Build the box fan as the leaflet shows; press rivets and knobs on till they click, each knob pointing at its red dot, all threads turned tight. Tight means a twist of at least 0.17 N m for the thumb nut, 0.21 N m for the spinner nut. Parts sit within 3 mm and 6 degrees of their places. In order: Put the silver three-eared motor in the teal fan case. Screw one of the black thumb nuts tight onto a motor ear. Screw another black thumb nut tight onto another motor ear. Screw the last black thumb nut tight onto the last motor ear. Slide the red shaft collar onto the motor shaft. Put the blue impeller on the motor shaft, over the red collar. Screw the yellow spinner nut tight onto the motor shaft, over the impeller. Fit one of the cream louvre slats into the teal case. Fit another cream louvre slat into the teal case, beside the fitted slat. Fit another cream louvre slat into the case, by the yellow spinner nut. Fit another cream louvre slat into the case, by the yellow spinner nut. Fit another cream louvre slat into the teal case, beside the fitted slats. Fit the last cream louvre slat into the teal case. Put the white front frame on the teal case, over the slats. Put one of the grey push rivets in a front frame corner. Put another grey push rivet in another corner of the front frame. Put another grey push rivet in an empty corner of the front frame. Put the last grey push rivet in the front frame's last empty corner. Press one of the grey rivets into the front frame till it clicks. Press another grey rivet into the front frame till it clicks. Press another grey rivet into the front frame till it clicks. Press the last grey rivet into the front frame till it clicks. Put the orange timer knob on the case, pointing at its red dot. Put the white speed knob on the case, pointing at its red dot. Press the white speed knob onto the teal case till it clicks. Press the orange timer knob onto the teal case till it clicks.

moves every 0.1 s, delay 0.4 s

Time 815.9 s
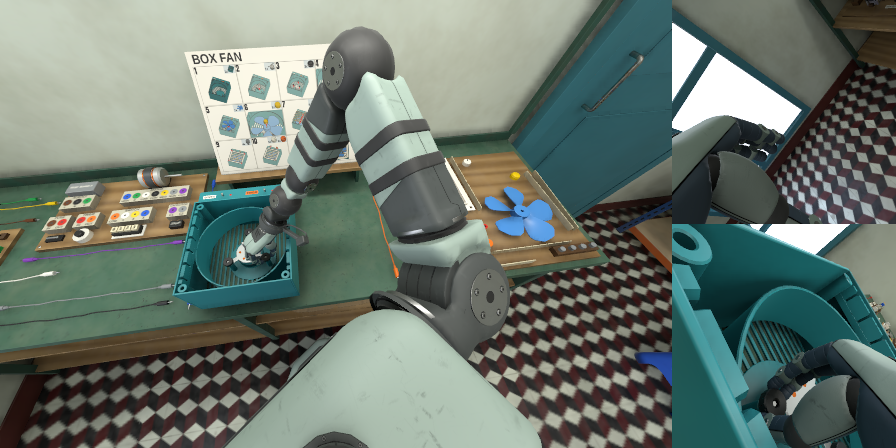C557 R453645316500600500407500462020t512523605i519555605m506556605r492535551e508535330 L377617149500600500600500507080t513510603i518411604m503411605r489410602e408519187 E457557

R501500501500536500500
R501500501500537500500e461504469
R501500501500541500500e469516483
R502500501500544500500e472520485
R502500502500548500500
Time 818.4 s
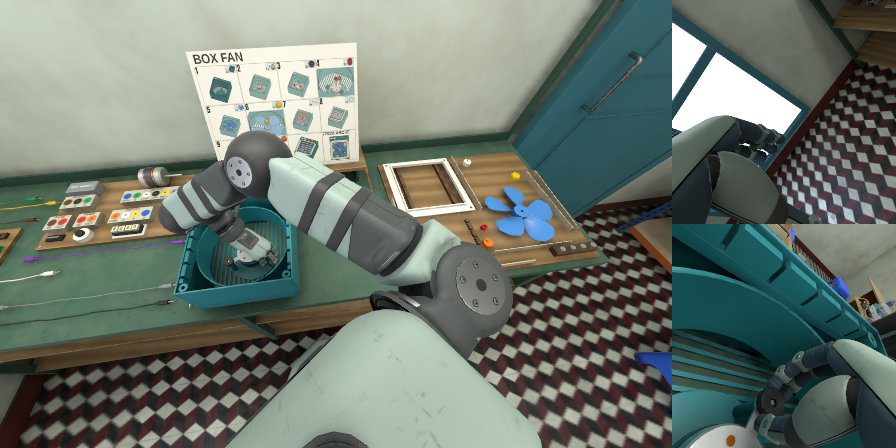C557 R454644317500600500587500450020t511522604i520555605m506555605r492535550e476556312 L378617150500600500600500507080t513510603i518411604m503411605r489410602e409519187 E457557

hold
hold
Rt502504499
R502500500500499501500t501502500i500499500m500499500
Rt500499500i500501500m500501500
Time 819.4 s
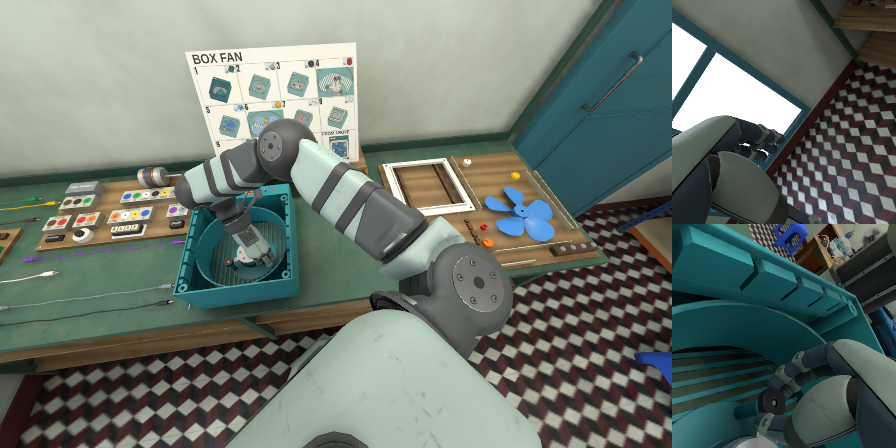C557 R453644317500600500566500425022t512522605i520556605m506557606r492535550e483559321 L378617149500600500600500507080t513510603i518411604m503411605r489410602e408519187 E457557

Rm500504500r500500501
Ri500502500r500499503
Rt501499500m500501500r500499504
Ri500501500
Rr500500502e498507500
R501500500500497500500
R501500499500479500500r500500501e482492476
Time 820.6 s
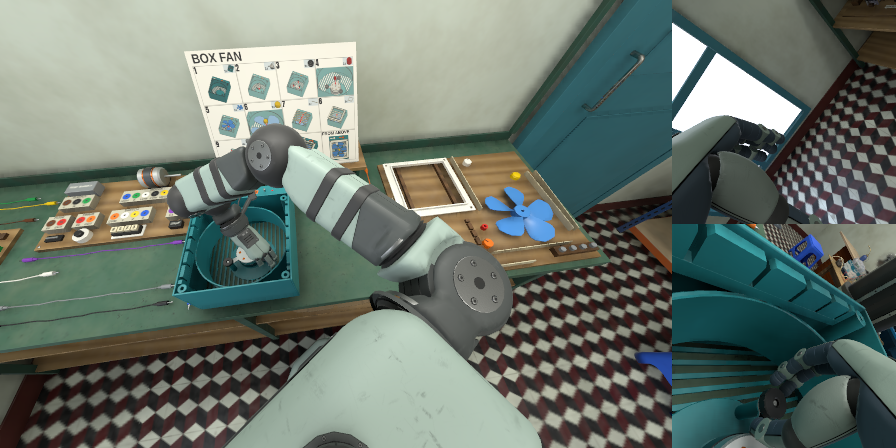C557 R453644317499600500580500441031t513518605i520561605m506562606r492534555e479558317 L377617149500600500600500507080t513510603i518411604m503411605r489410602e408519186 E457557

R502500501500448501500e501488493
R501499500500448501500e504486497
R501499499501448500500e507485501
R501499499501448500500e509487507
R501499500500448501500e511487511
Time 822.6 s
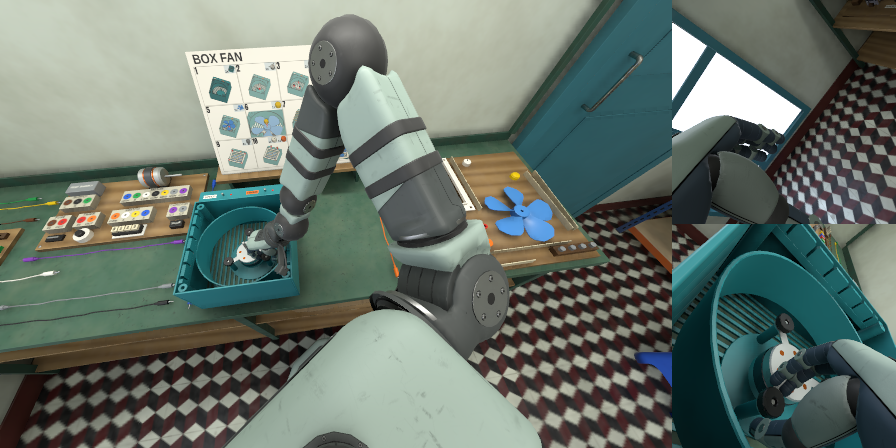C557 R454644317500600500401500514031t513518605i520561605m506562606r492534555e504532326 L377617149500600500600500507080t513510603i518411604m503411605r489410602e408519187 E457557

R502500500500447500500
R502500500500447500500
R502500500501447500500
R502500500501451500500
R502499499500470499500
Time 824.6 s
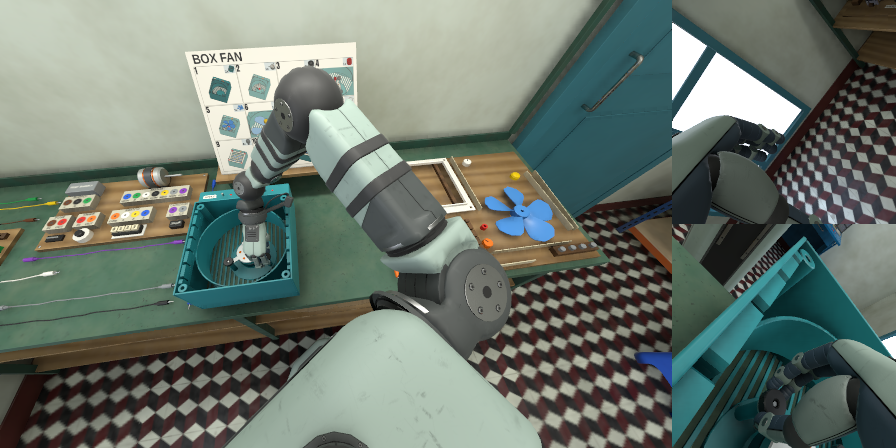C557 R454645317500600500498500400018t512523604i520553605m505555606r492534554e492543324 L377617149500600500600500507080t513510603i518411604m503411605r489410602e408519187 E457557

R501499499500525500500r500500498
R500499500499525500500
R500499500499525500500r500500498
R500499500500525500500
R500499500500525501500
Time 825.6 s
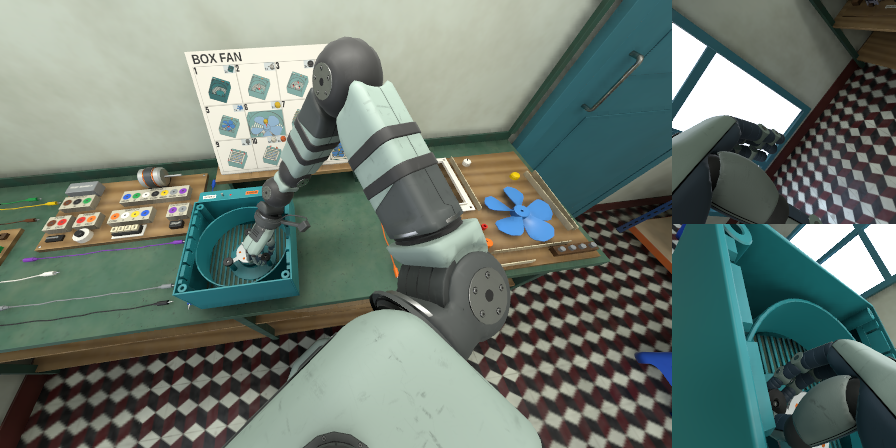C557 R453645316500600499428499430016t511524604i520552605m504554606r492534549e504538330 L377617149500600500600500507080t513510603i518411604m503411605r489410602e408519187 E457557

hold
Rt504521492i498492497m500488495
Rt501507498i499497499m499496499r500500501
Rt499500500i499500500m498500501r500499501
Rt500499500i500501500m499501500
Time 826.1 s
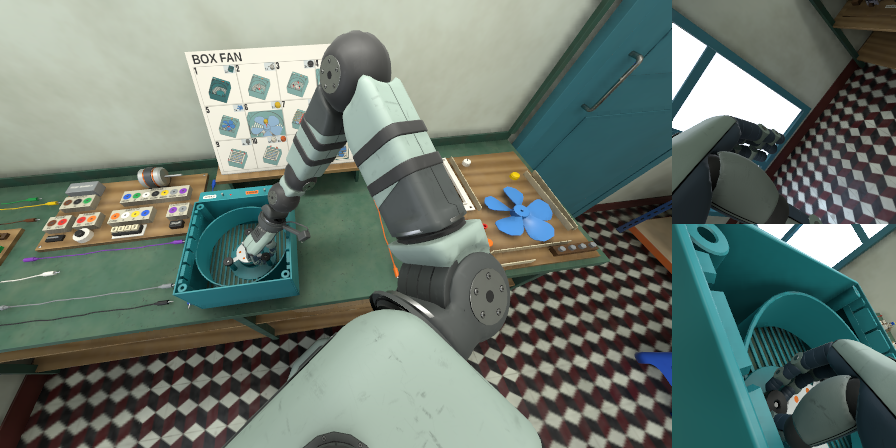C557 R453645316500600499417500444016t511524604i520551604m505555606r492535547e507537330 L377617149500600500600500507080t513510603i518411604m503411605r489410602e408519187 E457557

hold
R501498501t500500499i500501500m500501500
R501496501t500498500i500502500m500503500
R501491500t500494500i499506500m500506500r500499502
R502488500t501492500i499510500m500507499r500499505
R502491499t501495500i499508500m501505499
Rt501498500i500504500m501502499r500500505
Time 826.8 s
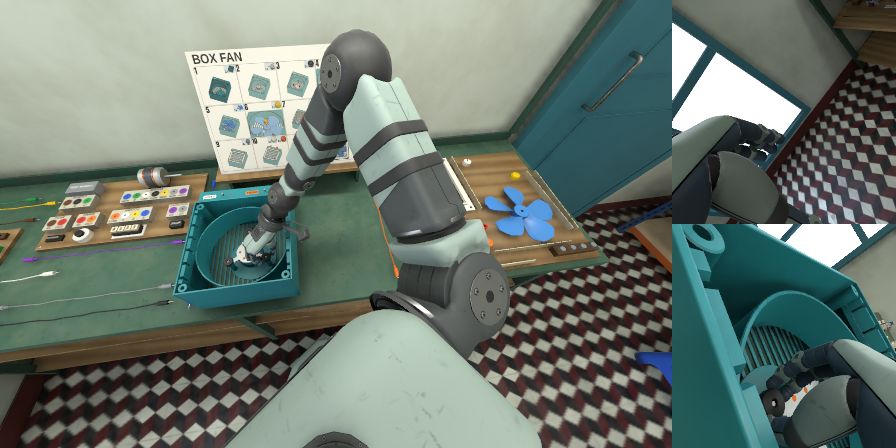C557 R453644316500600500417500444022t511522604i521555605m504557606r492535548e507536330 L377617149500600500600500507080t513510603i518411604m503411605r489410602e408519187 E457557

R501500500500500500500t501500500m501500500r500500504
Ri500499500
hold
R502499499
R502491499t500504500i500497500m500497500
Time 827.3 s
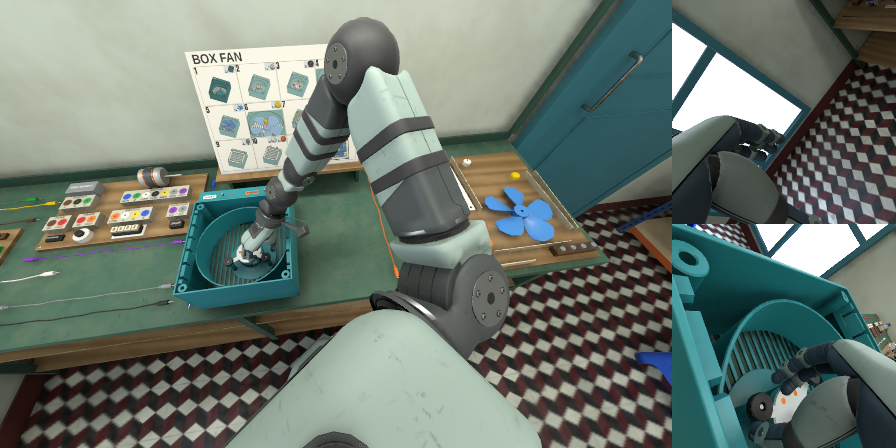C557 R453640317500600500417500444036t512515604i520564605m505563605r492534553e508533329 L377617149500600500600500507080t513510603i518411604m503411605r489410602e408519187 E457557

R501478500t501505500i500498500
R500465501t502522494i499490498m500489496r500500498
R499456501t500501500i500498500m500498500r499500500
R499457501t500507499i500496500m500496499r499500500
R499465501t499492502i501502501m500503502r500500501
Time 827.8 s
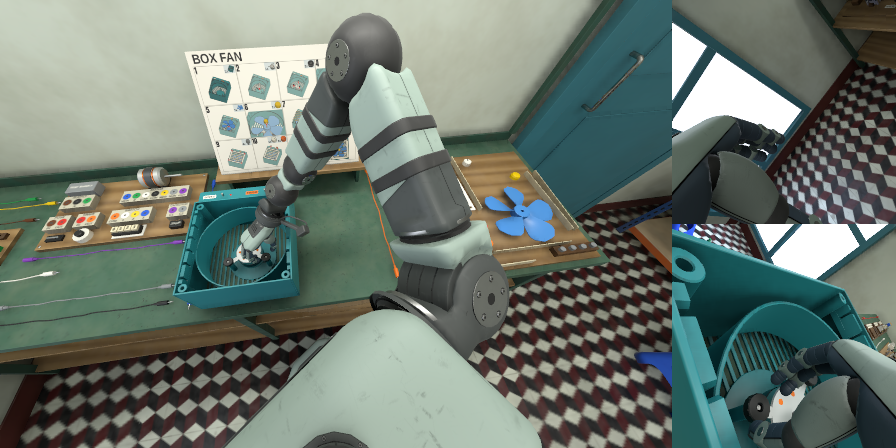C557 R453638316500600500417500444033t512517604i520562605m505562605r492534555e509532328 L377617149500600500600500507080t513510603i518411604m503411605r489410602e408519187 E457557

R499478501
R500491501
R501498501t500497501i500501500
hold
hold
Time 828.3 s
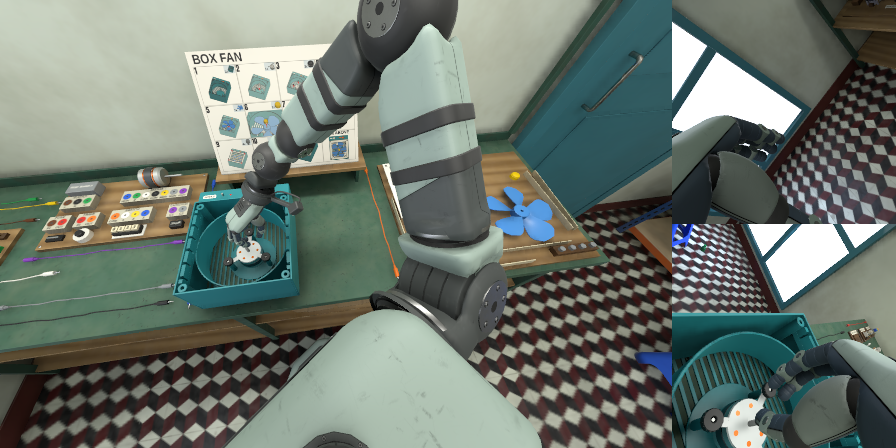C557 R452618317499600500417499444020t513524603i520557605m505557605r491534555e517520321 L377617149500600500600500507080t513510603i518411604m503411605r489410602e408519187 E457557

B500500497
B500502487
B499504472
B499507458
B499508446
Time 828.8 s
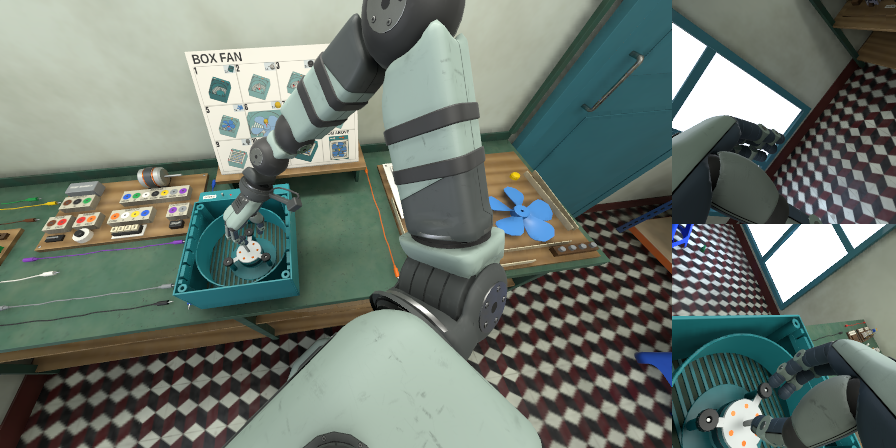C557 R452617317500600500417499444026t513520605i520558605m505558605r492534555e518519320 L377617149500600500600500507080t513510603i518411604m503411605r489410602e408519187 E457557

B499510437
B498511431
B498511429
B499510429
B499510432
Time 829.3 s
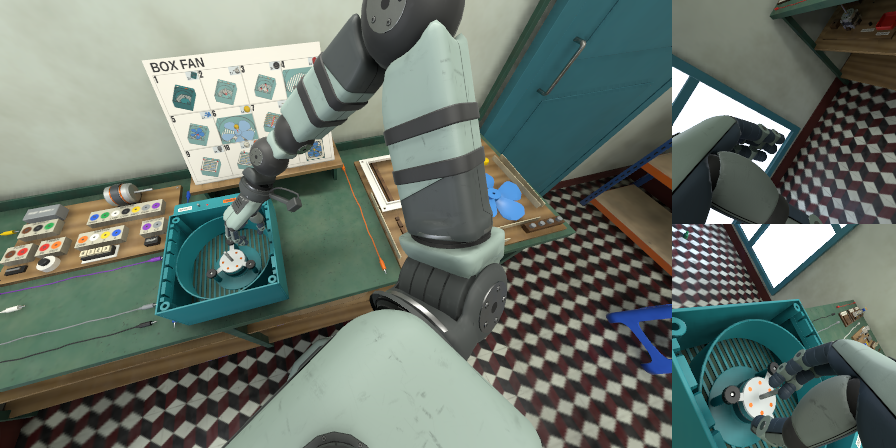C557 R452617317500600500417500444026t513520605i520559605m505558605r492534555e516519321 L377617149500600500600500507080t513510603i518411604m503411605r489410602e409519185 E457557

B499509439
B499508448
B499506460
B499504473
B500502488
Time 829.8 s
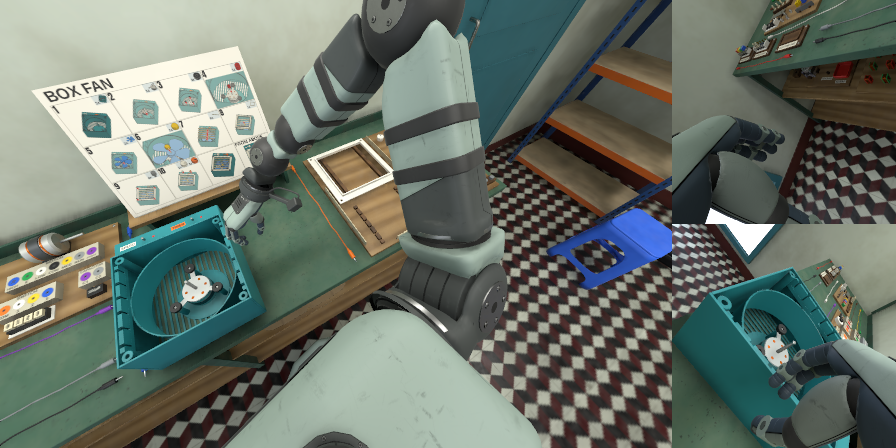C557 R452617317500600500417499444026t513520605i520559605m505558605r492534555e516519321 L377617149500600500600500507080t513510603i518411604m503411605r489410602e409519185 E457557

hold
hold
hold
hold
R512502508500504500500
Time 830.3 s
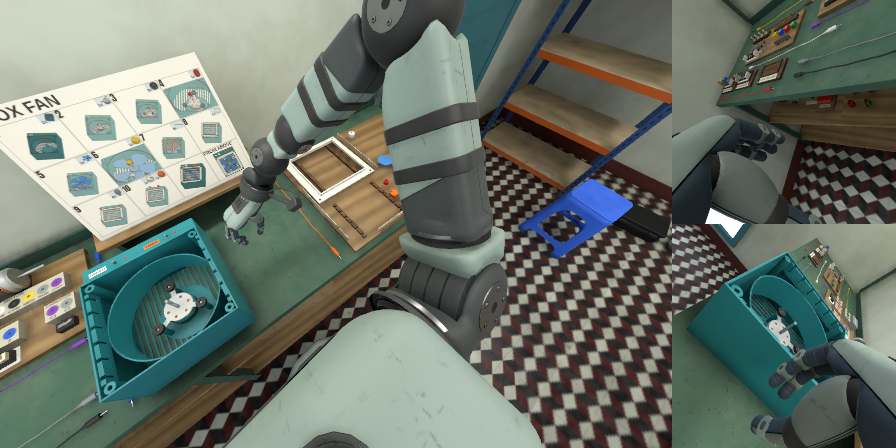C557 R452617317499600500417499444026t513520605i520559605m505558605r492534555e518519321 L377617149500600500600500507080t513510603i518411604m503411605r489410602e408519187 E457557

R523504517500509500500
R532506525500514501500
R539508530500517500500
R543510532500519500500
R543510533500519500500
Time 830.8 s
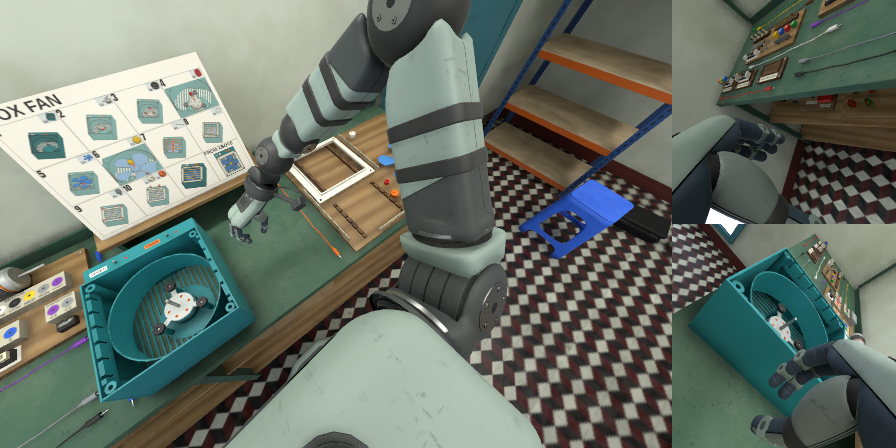C557 R455618320500600500415500447026t513520605i520559605m505558605r492534555e520519321 L377617149500600500600500507080t513510603i518411604m503411605r489410602e408519187 E457557

R543509533500519500500
R543509533500519500500
R543509533501519500500
R543509533501518500500
R543509533500518500500
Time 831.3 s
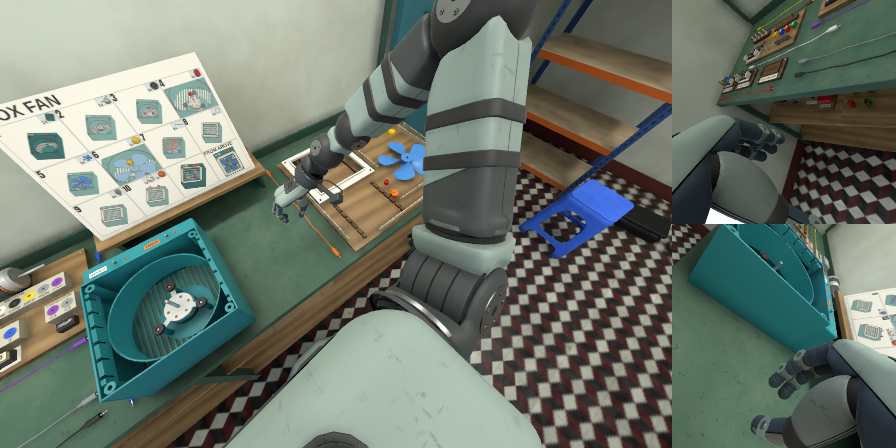C557 R476623336499600499402499478026t513520605i520559605m505558605r492534555e536519324 L377617149500600500600500507080t513510603i518411604m503411605r489410602e408519187 E457557

R543510533500519499500
R542510532500519499500e515507501
R542509532500519500500e508506502
R542509533500519500500e501506505
R542509533500519500500e504508506
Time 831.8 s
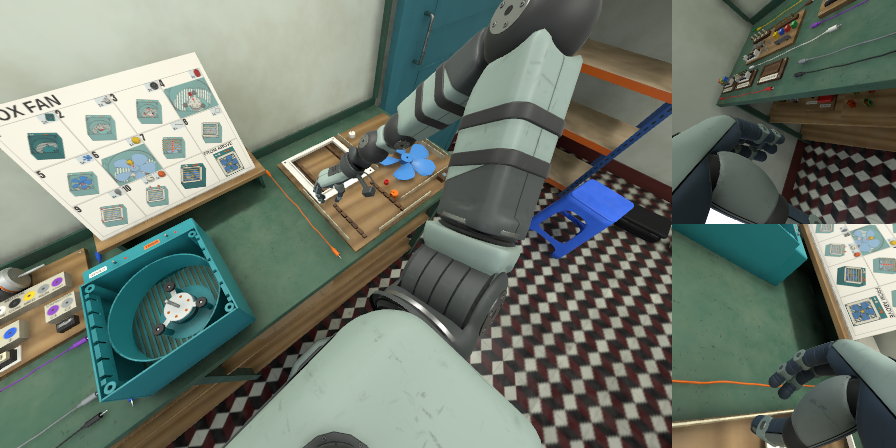C557 R499628354499600500401499513026t513520605i520559605m505558605r492534555e553523326 L377617149500600500600500507080t513510603i518411604m503411605r489410602e408519187 E457557

R542510532501519500500e505511507
R543510532501519500500e504512507
R543509532500518500500
R541509532500518500500
R539509530500518500500
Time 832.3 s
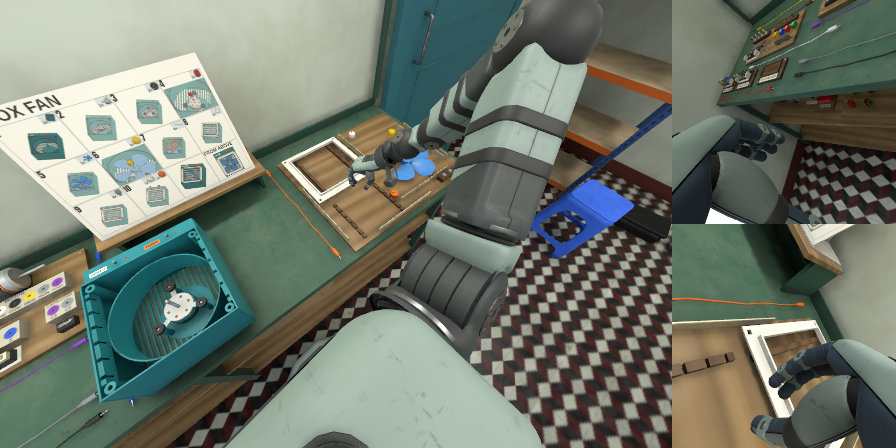C557 R521634372499600500412500548026t513520605i520559605m505558605r492534555e558527327 L377617149500600500600500507080t513510603i518411604m503411605r489410602e408519187 E457557

R535509526500516500500
R524514517500510500500
R511518508501505500500
R503513502
hold
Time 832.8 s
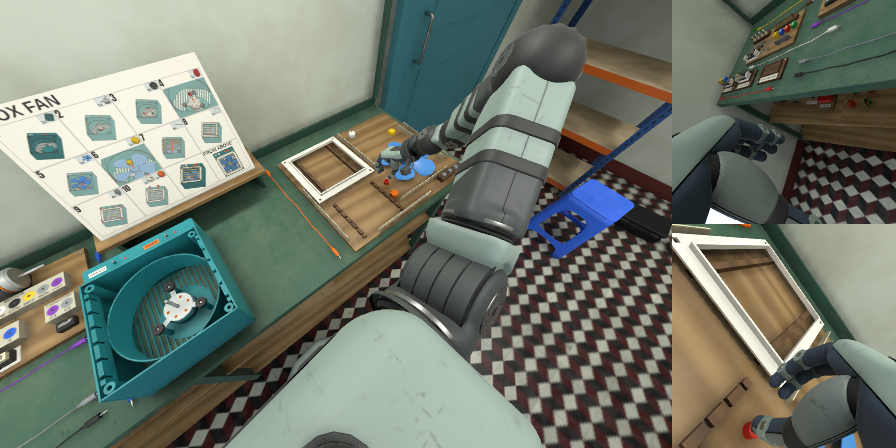C557 R543639390499600499433500575026t513520605i520559605m505558605r492534555e563535331 L377617149500600500600500507080t513510603i518411604m503411605r489410602e407519187 E457557

hold
hold
hold
R500499499
R498499498
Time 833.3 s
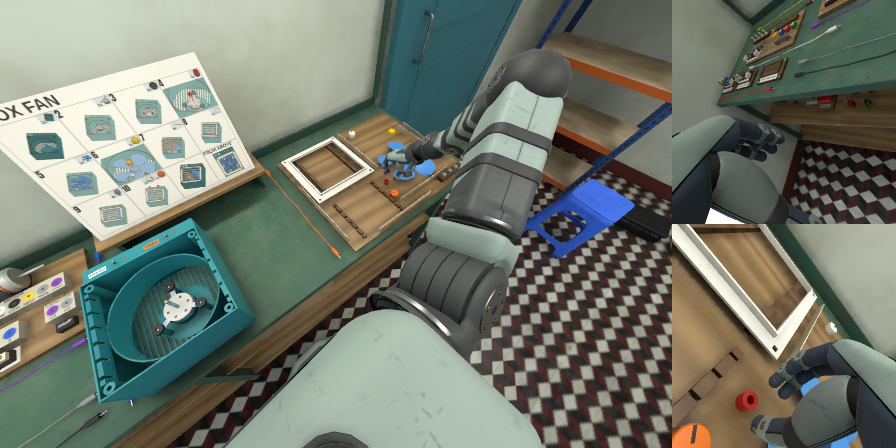C557 R548645393499600500439500579026t513520605i520559605m505558605r492534555e566542333 L377617149500600500600500507080t513510603i518411604m503411605r489410602e407519187 E457557

hold
hold
hold
R498505501500499499500
R495511502
R497514501
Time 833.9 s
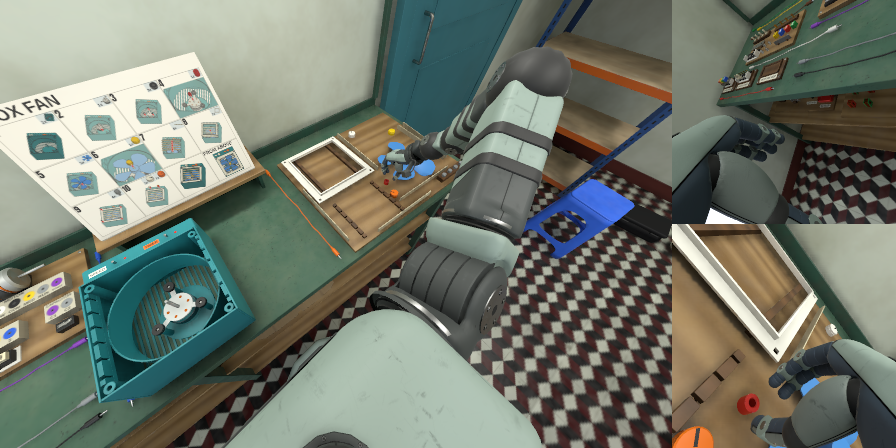C557 R547645393499600500439500579026t513520605i520559605m505558605r492534555e566541333 L377617149500600500600500507080t513510603i518411604m503411605r489410602e407519187 E457557

R499513500
R500512499
R501512498
R500507499
hold
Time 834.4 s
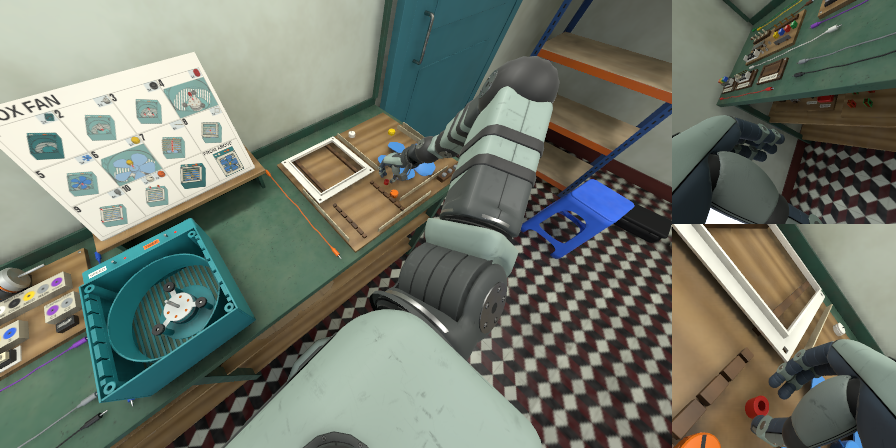C557 R546650394500600500438500579026t513520605i520559605m505558605r492534555e565545335 L377617149500600500600500507080t513510603i518411604m503411605r489410602e408519187 E457557

hold
hold
Rt500504500i500497500m500496500
Rt500506500i500496500m500495500
Rt500506500i500496500m500495500
Rt500505500i500496500m500495500
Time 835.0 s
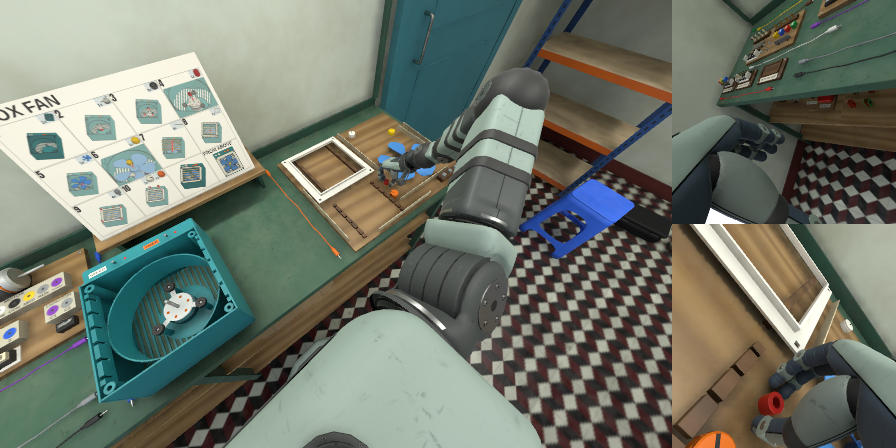C557 R546654394500600500438500579026t513520605i520559605m505558605r492534555e566549336 L377617149500600500600500507080t513510603i518411604m503411605r489410602e407519187 E457557

Rt500505500i500496500m500495500
Rt500505500i500496500m500495500
Rt500500499i500495500m500500499
Ri500495500
Rt500505499i499500500m500497499
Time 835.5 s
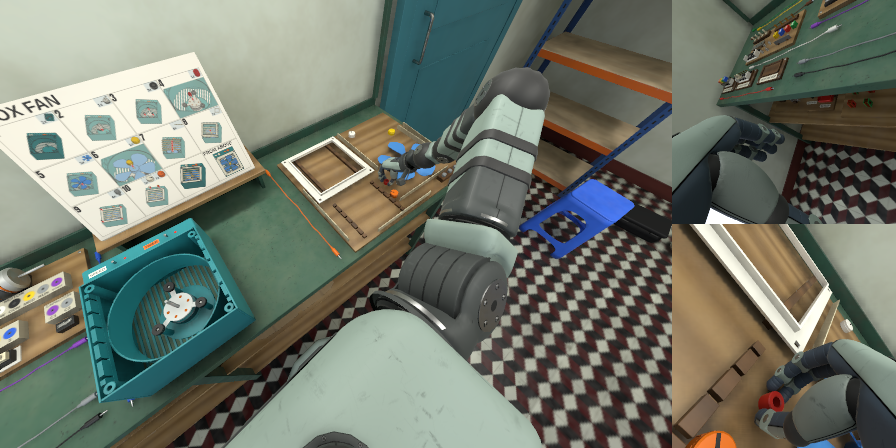C557 R546654394500600500438500579014t513526605i520554605m505553606r492534555e566549336 L377617149500600500600500507080t513510603i518411604m503411605r489410602e407519187 E457557

R501498499t501511498i499499499m500494499r500500499
R501491499i499500499r500500497
R499482498t500509498i500498499
R494475494500498500500t500507498m499494497
R487473489500496500500r500500498e494475491
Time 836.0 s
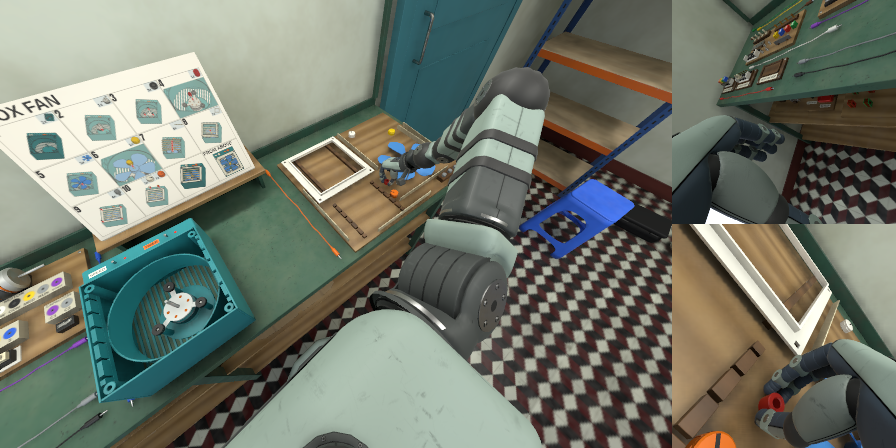C557 R546654394500600500438500579012t513526605i520550606m505552605r492534555e566549336 L377617149500600500600500507080t513510603i518411604m503411605r489410602e407519187 E457557

R474478480500493500500r500500498e491476492
R463485471500490500500
R457489466500488500500
R456489466500487500500t499508498r500501499
R457489466500488500500m500494498
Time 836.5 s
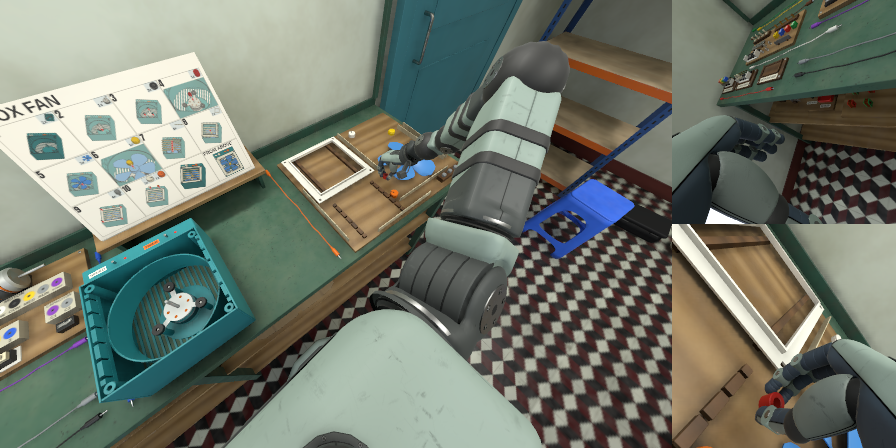C557 R542643390500600500435500576010t513528605i520550605m505551606r492534552e564540333 L377617149500600500600500507080t513510603i518411604m503411605r489410602e407519187 E457557

R457489466500488500500t499509497r500501498
R457490466500488500500e482487494
R457490466499488500500t500510497i499497499m500493497r500501498
R457489467499488501500
R457489467500488501500
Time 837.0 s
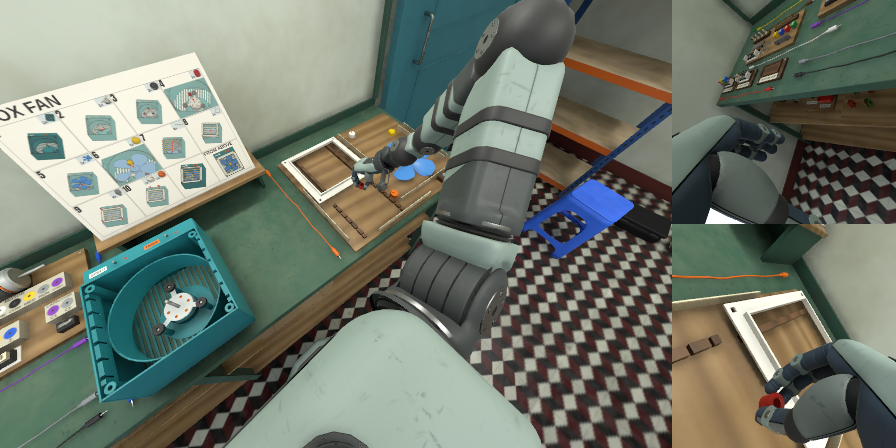C557 R519637373501600501420500560010t513528605i520550605m505551606r492535550e554529330 L377617149500600500600500507080t513510603i518411604m503411605r489410602e408519187 E457557

R457490466500487500500r500501499
R457490466500487500500
R457489466500488500500
R458489466499488500500
R458489466499488501500
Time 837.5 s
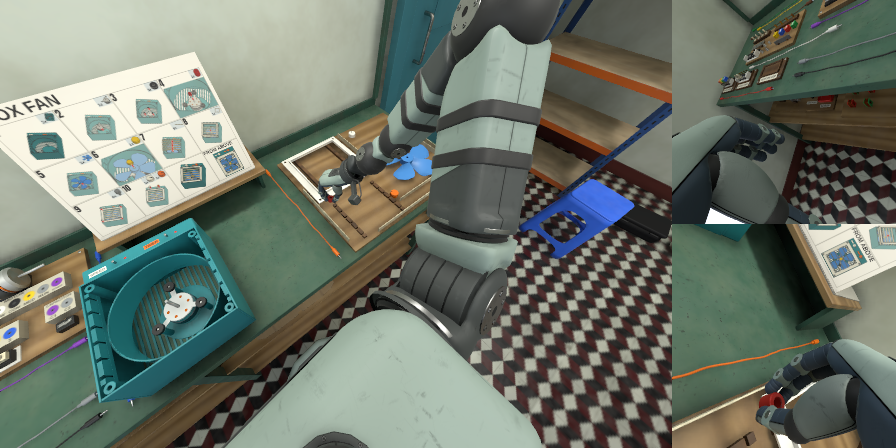C557 R494631355500600500408500540010t513528605i520550605m505552606r492536548e543522326 L377617149500600500600500507080t513510603i518411604m503411605r489410602e408519187 E457557

R457489467500488501500
R457489467500488500500
R458490467500488500500
R458490466500488501500
R458490466499488501500
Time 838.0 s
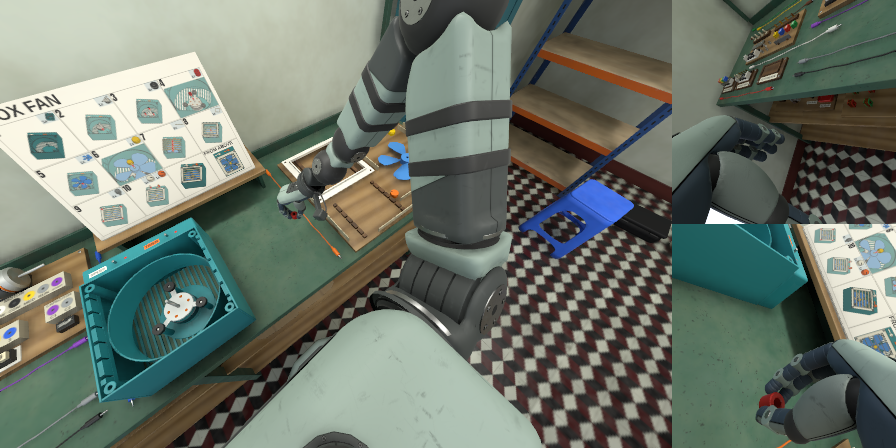C557 R471626336500600500401500517010t513528605i520550605m505552606r492537547e527516321 L377617149500600500600500507080t513510603i518411604m503411605r489410602e408519187 E457557

R458491467499487500500
R458492467500487500500
R458494467500488501500t499509497m500492496
R457496467500488501500
R457498466500488501500
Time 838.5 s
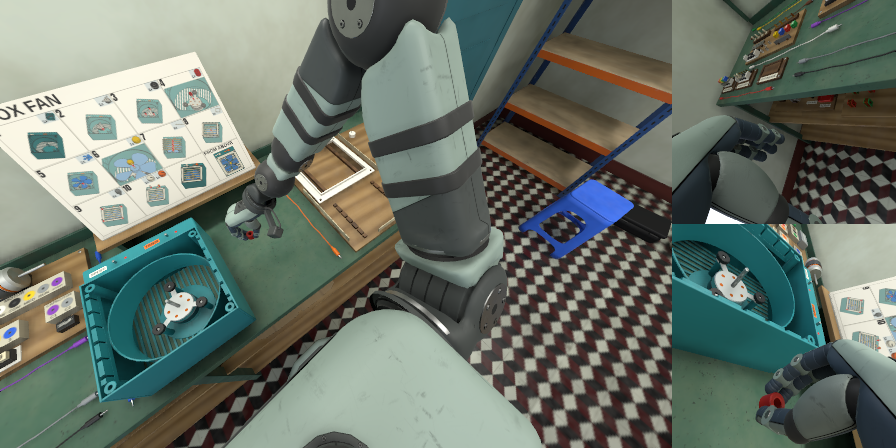C557 R447620318500600500400500494010t513528605i520550605m505552606r492537547e511514311 L377617149500600500600500507080t513510603i518411604m503411605r489410602e408519187 E457557

R458498466500488500500
R458499466500487500500
R459501467500488501500e474522495
R467508474499491501500e478525502
R477516483499493501500i500499500e481527506
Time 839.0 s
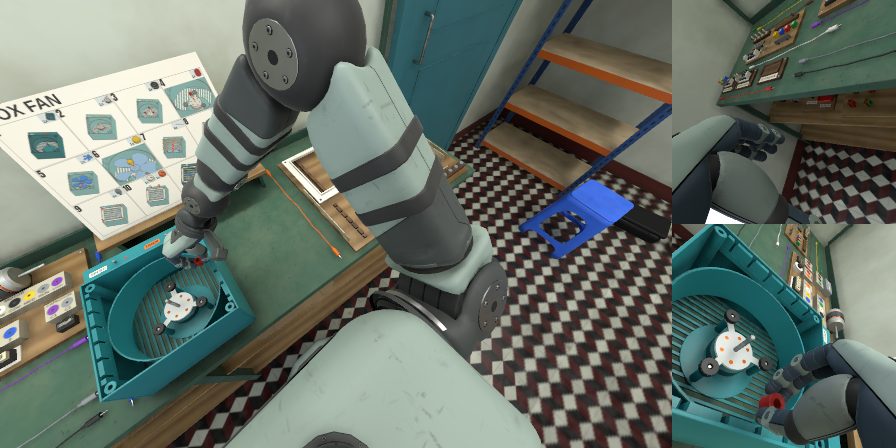C557 R423618300500600500404500471010t513527605i520550605m506551605r492537547e495519303 L377617149500600500600500507080t513510603i518411604m503411605r489410602e408519187 E457557

R489522491e487524509
R498522497e491518508
R502513500e495510503
Re498504500
hold
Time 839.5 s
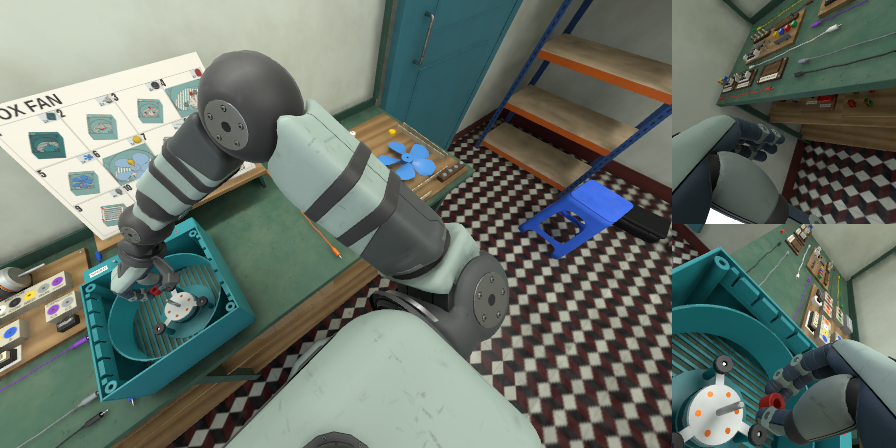C557 R404623286500600500411500454010t513527605i520550605m506551605r492537547e482531301 L378617150500600500600500507080t513510603i518411604m503411605r489410602e409519187 E457557

hold
hold
hold
R502499501
R502499502
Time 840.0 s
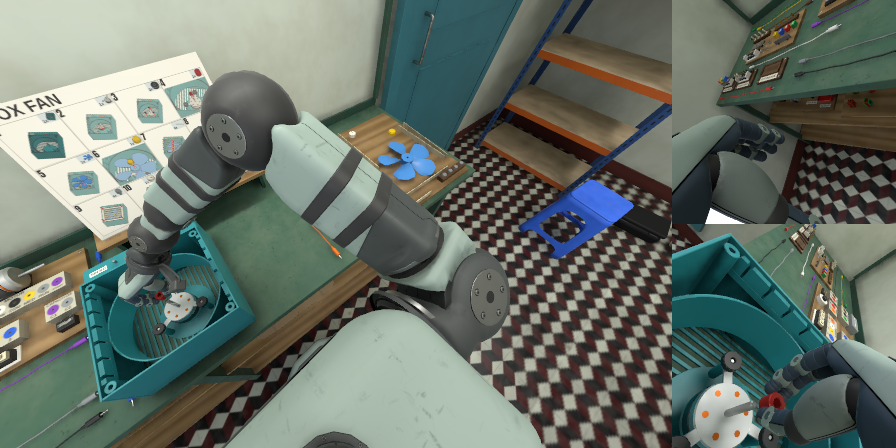C557 R404628286500600500411500454010t513528605i520550605m506551605r492537547e480535303 L378617150500600500600500507080t513510603i518411604m503411605r489410602e408519187 E457557

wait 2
R502500500
hold
R502500498
R502501495e499502501
R502501494e499503502
R502501496
hold
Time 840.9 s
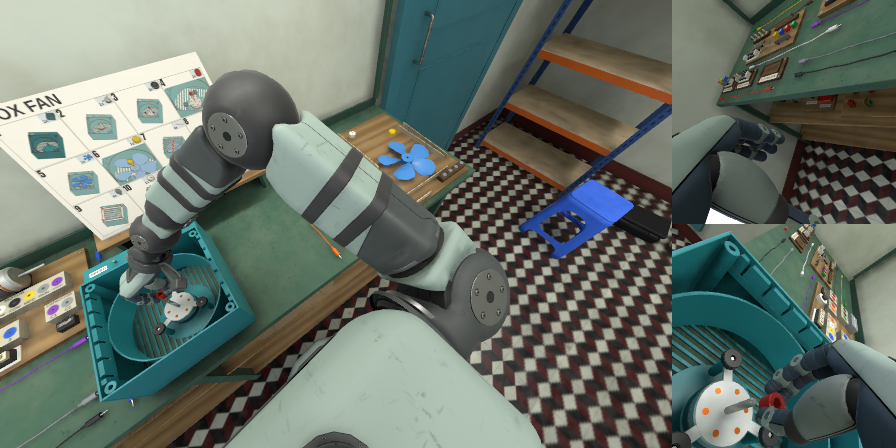C557 R404628287500600500411500454010t513528605i520550605m506551605r492537547e480535303 L378617150500600500600500507080t513510603i518411604m503411605r489410602e408519187 E457557

hold
R502499500
R502501500
R502504500
R502508499
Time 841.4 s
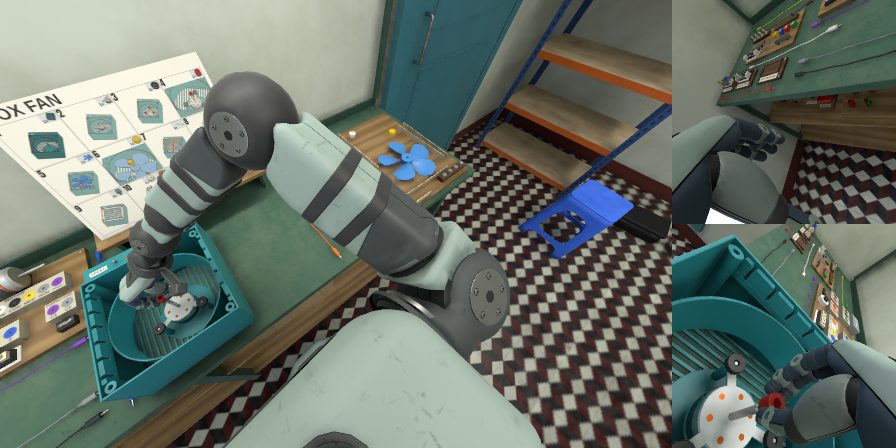C557 R405629285500600500411500454010t513528605i520550605m506551605r492537547e480536303 L378617150500600500600500507080t513510603i518411604m503411605r489410602e408519187 E457557

R501510500
R501508500
R502504500
hold
hold
R502512500e497512507
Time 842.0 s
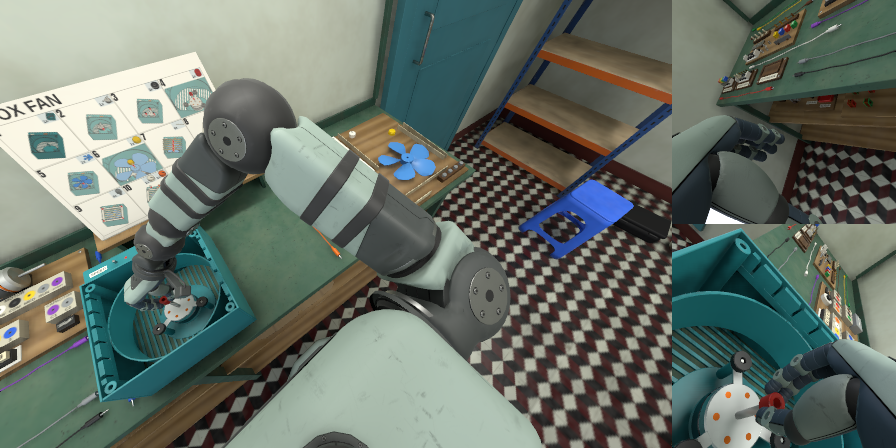C557 R405632285500600500411500454010t513528605i520550605m506551605r492537547e479538304 L378617150500600500600500507080t513510603i518411604m503411605r489410602e408519187 E457557

R502523500e494522511
R502525500e494521507
R502519499
R502510499
hold
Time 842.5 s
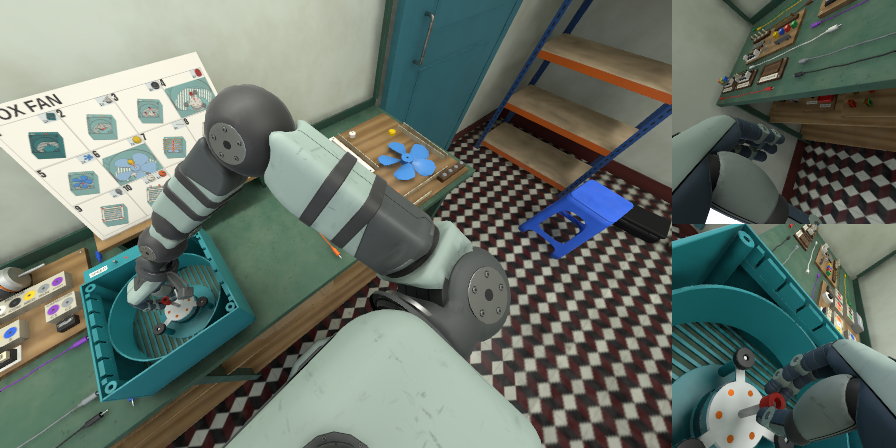C557 R405636285500600500411500454010t512528604i520550605m506552605r492537547e478540305 L378617150500600500600500507080t513510603i518411604m503411605r489410602e408519187 E457557

hold
Rt501509498
Rt501507499m499494498
Rt500502500i500499500m500498500
Rt500500499i500501500m500501500
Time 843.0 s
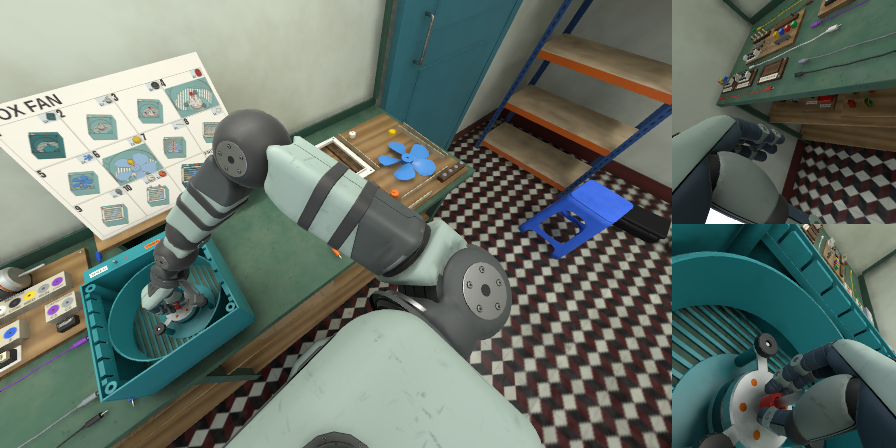C557 R405644285500600500411500454010t512528604i520550605m506552605r492537547e477547307 L378617149500600500600500507080t513510603i518411604m503411605r489410602e409519187 E457557

Rt500499500
R502498500i500501500
R501491500t500499500i500502500m500501500
R501481500t500497500i500504500m500502500
R502471500t500493499i500507500m500506499r500499502
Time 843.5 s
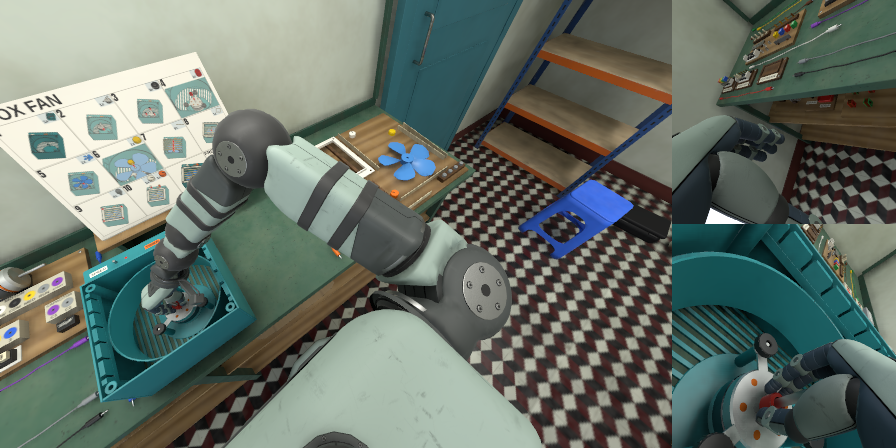C557 R405644285500600500411500454012t512527605i520550605m506553606r492537547e476547307 L378617149500600500600500507080t513510603i518411604m503411605r489410602e409519187 E457557

R502465500t500490500i500509500m500509499r500498505
R504460502t500489500i500511500m500511500r500498505
R509459506500502500500t500488500i500512500m500511500r500498505
R521468516500507500500t501488500i500512500m500511500r500499504
R533481527500511500500t501488500i500512500m500511500
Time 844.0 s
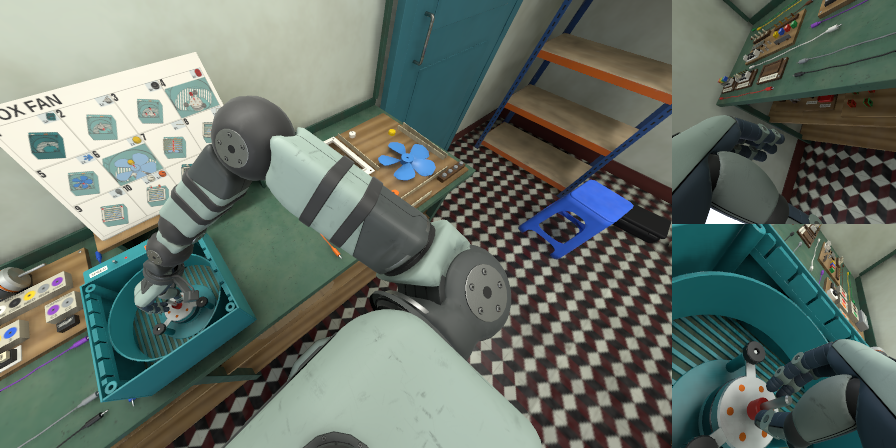C557 R405637284500600500411500454018t512524605i520555605m506556606r492536547e479541306 L378617149500600500600500507080t513510603i518411604m503411605r489410602e409519187 E457557

R540491533500512500500r500500502
R543497535500513500500t500495500
R544500535500513500500e533489519
R543500535500513500500e534492518
R543501535500514499500e534493515
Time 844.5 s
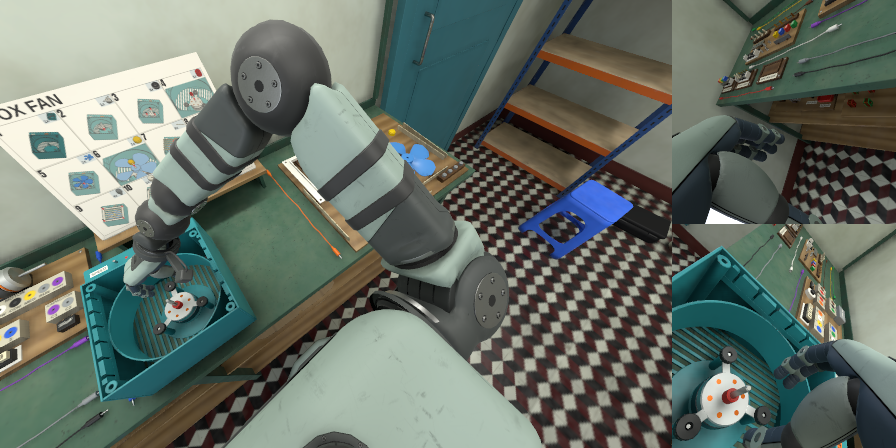C557 R413619291499600500407500463052t513507605i520572605m506573605r492534554e491526308 L378617150500600500600500507080t513510603i518411604m503411605r489410602e409519187 E457557

R543501535500514499500
R543501535500513500500
R543503535500513500500
R543504535500514500500
R543505535501514500500
